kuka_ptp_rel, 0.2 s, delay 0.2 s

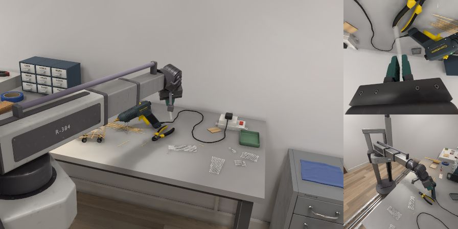R joints -21 143 143 19 -61 -50, 758 324 174, 36 44 -82, -88 45 -14, 10. Torso joints 604. Base. Camera -108 -730 694, 59 70 -39, 78 -62 7

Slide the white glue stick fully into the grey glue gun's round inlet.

PTP_REL {A1 0.54, A2 16.4, A3 16.4, A4 4.62, A5 -4.47, A6 13.32}
GRIP(0.1)
